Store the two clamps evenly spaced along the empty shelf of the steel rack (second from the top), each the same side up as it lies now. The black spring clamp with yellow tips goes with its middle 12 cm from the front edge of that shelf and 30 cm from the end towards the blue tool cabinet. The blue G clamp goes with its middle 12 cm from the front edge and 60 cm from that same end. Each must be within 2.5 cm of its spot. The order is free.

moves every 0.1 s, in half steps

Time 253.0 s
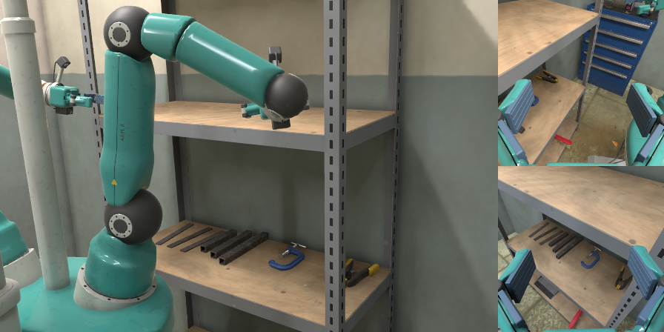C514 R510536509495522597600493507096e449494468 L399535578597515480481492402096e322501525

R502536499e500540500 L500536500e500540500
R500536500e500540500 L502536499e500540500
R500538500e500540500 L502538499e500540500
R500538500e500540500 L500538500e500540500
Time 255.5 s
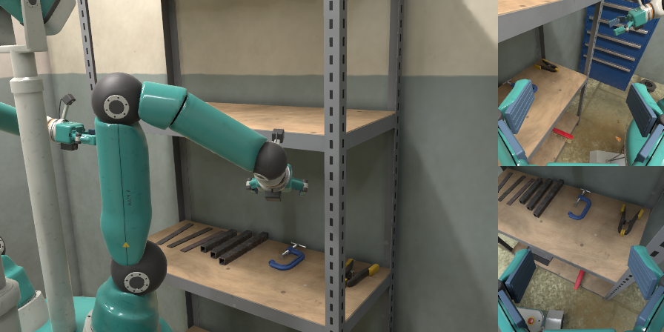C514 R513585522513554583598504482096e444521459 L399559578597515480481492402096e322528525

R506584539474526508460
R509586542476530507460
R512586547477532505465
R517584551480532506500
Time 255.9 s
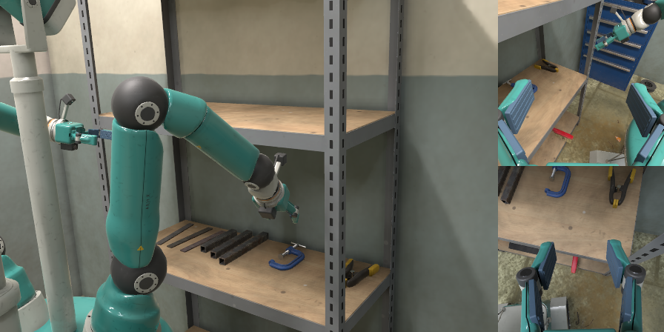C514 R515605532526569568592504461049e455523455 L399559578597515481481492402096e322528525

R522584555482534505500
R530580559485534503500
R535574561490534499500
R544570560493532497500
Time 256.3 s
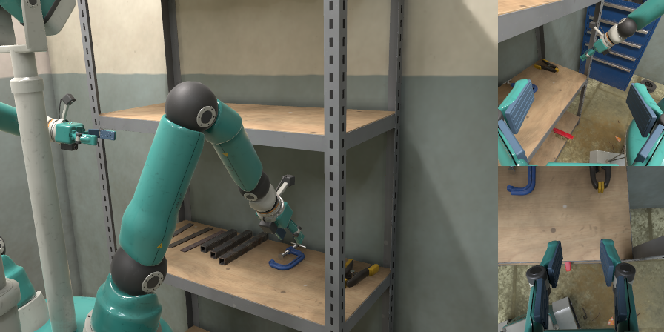C514 R520621543537576553581501442042e475527470 L400559578597515481482492402096e322528525

R551570560496530498500
R560572554499528498500
R566570550502526496500
R570568545503522498500
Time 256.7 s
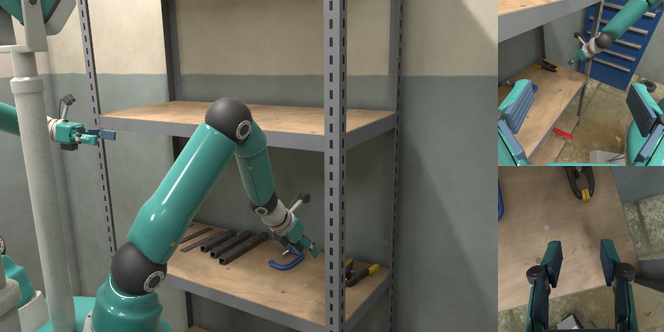C514 R534639557550576541565498424042e489538491 L400559579597515481482492402096e322528525

R574568540505520497500
R577568538505518497500
R579566539505516497500
R579558544505516497500
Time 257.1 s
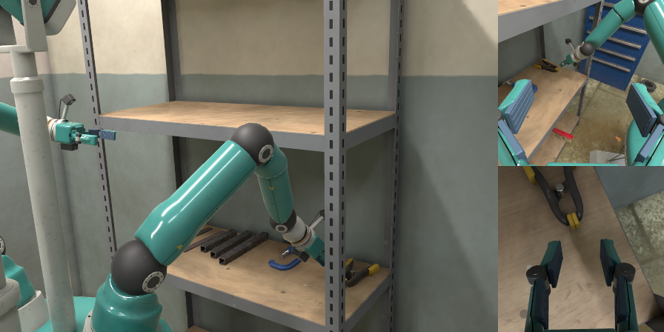C514 R551654566557574536554499416042e500554504 L400559579597515481482492402096e322528525

R581548550506516494500
R582530559503514493500
R577510566498512494500
R563492566496506498500
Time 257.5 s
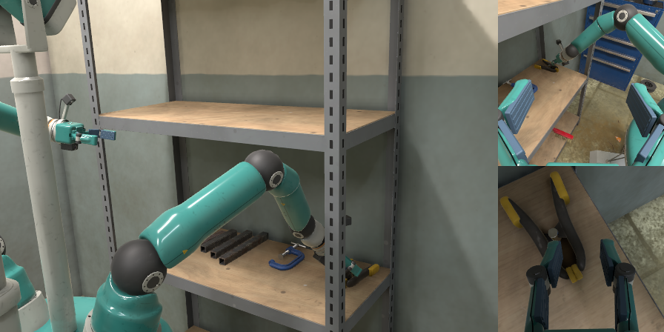C514 R568661579563571530545498411042e504571516 L400559579597515481482492402096e322528525

R551480560496498501500 L499498498
R543474551499492503500
R535478542501488504500
R529486529501486504500
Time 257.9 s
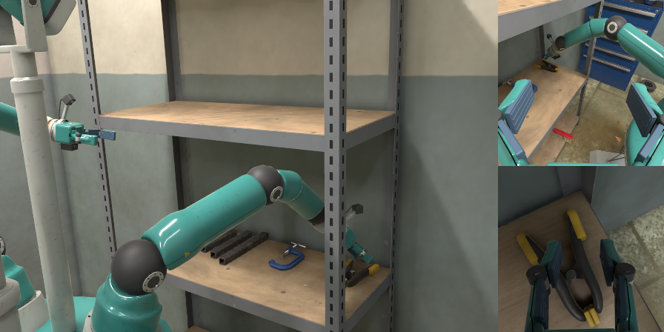C514 R577657590560574531549497413042e504581521 L399559578597515481481492402096e322528525

R525492520502486503500
R519494511504490502500
R512496507503494501500
hold
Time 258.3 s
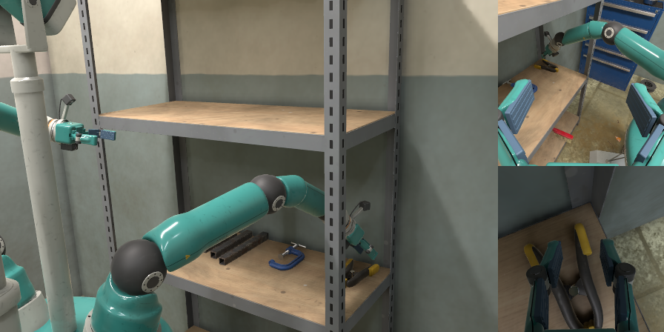C514 R581657593556574536555500416042e505586522 L400559578597515480481492402096e322528525

hold
R500498500
hold
R502498499
R507506503
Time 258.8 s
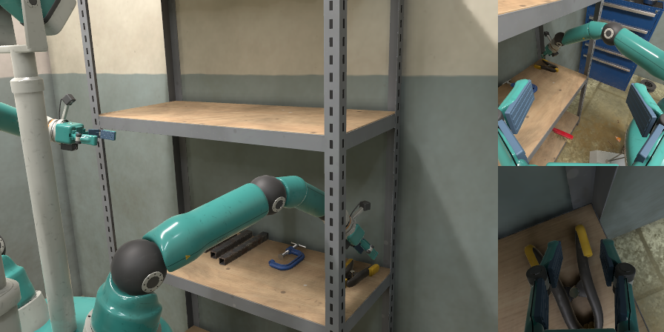C514 R582657593556574537555500417042e505586522 L400559579597515480481492402096e322528525

R512518507
R514536507501500502500
R514546507
R511548505
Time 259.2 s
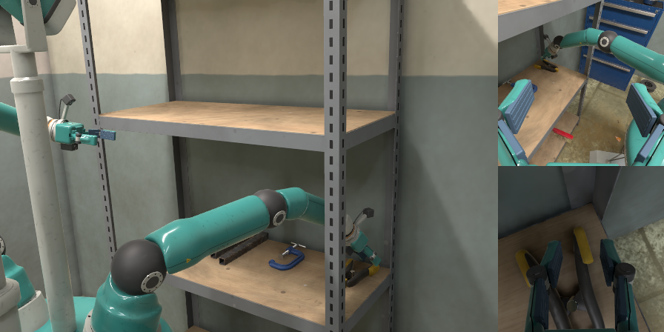C514 R585664595555575537555500417042e506597524 L400559578597515480481492402096e322528525

R504542502
R502530499
R502516499
R500506500
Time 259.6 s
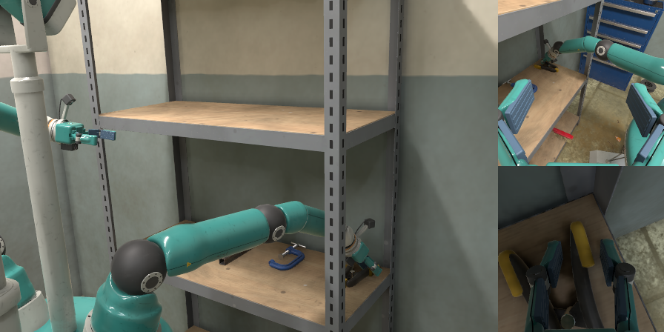C514 R585672595555575537555500417042e505605525 L400559578597515480481492402096e322528525

hold
hold
R499496498500500500460
R499496498500500500460
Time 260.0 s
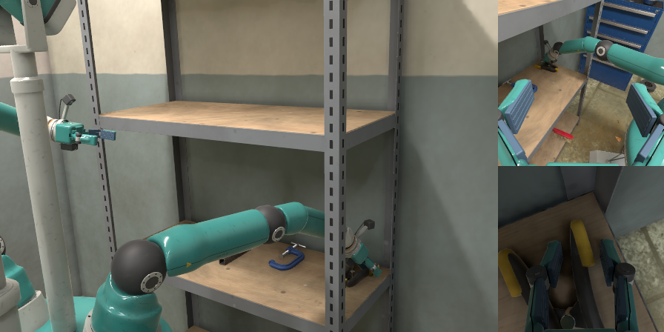C514 R585672595555575537555500417042e505605525 L400559578597515480481492402096e322528525

R500496500502500499460
hold
hold
R499498498500500500462
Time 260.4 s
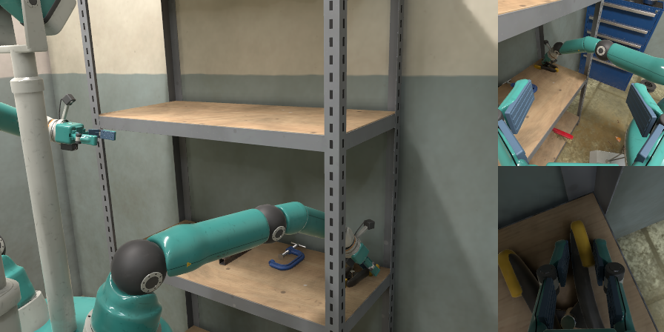C514 R585672595556574538555501417020e505605525 L400559578597515480481492402096e322528525

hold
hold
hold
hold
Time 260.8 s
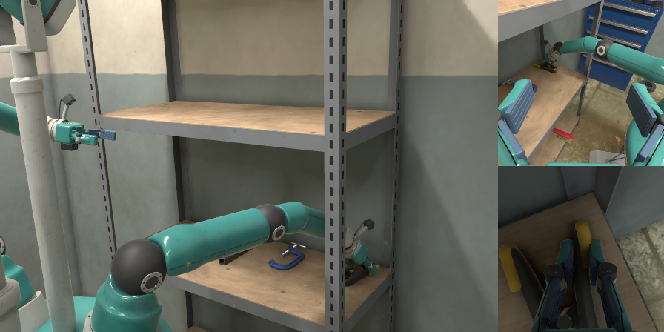C514 R585672595556574537555501417015e505605525 L400559578597515480481492402096e322528525

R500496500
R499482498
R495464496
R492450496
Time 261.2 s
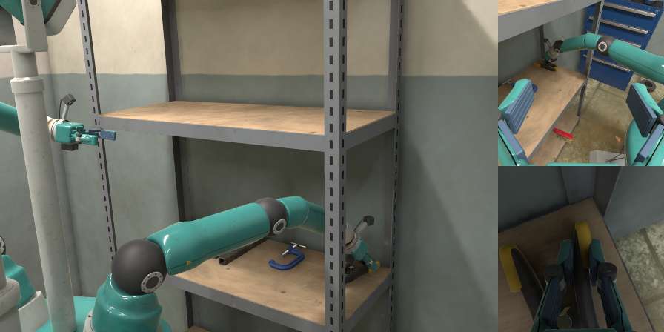C514 R585669595556574538555500417016e506600524 L400559579597515480481492402096e322528525

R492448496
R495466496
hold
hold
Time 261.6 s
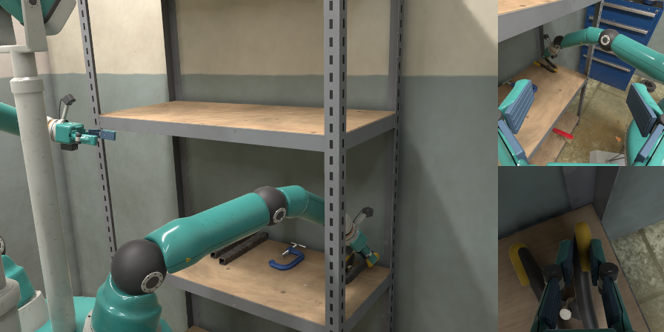C514 R584662594556574537555501417018e506593523 L400559578597515480481492402096e322528525

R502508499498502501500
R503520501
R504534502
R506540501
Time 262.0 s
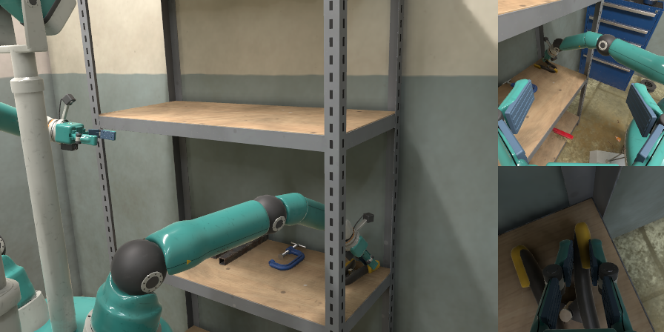C514 R585668595556575536554500416016e505599525 L400559579597515480481492402096e322528525

R506532501
R503524501498500501527
R500526500498500501500
hold
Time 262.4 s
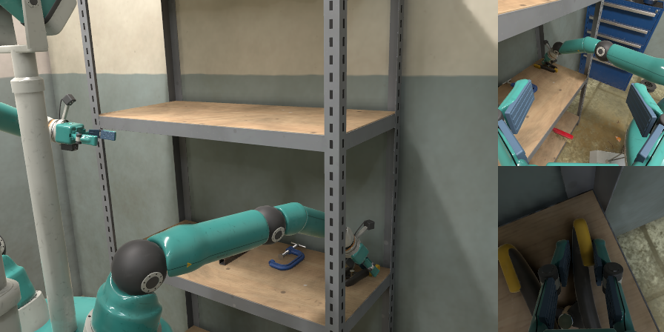C514 R585673595556575536554500416030e505606526 L400560579597515480481492402096e322528525

hold
hold
hold
hold
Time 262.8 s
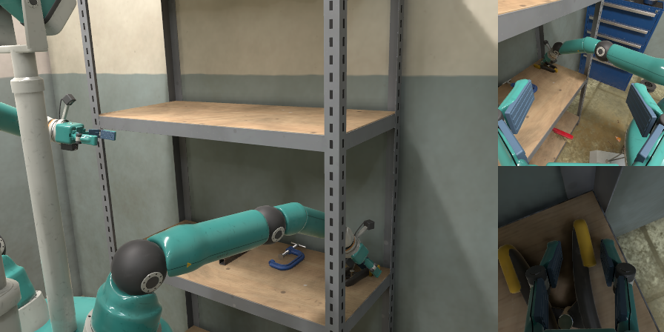C514 R585673595556575536554500416043e505606525 L400559579597515480481492402096e322528525

hold
hold
hold
hold
hold
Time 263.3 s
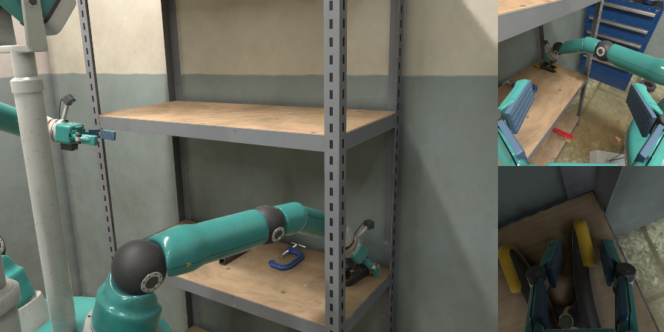C514 R585672595556575536554500416043e505606526 L400559578597515480481492402096e322528525

R502494499
hold
hold
hold
R498498497
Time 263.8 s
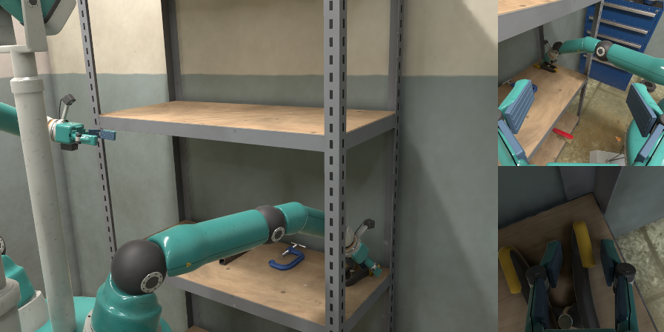C514 R585672595556575536554500416043e505606525 L400559578597515480481492402096e322528525

R494498494500500500460
R497496495500500500460
R499498498500500500460
R499498498500500500460
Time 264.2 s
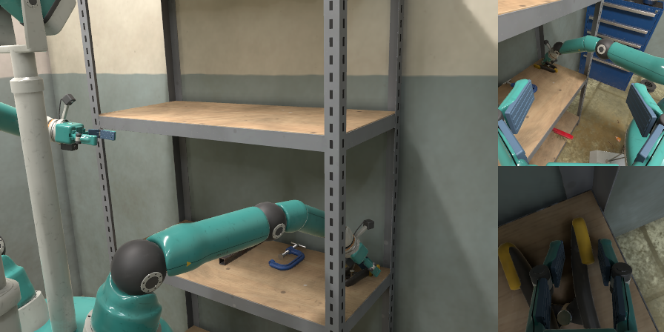C514 R585672595556575536554500416037e505604525 L399559578597515480481492402096e322528525

R499498498
hold
hold
hold
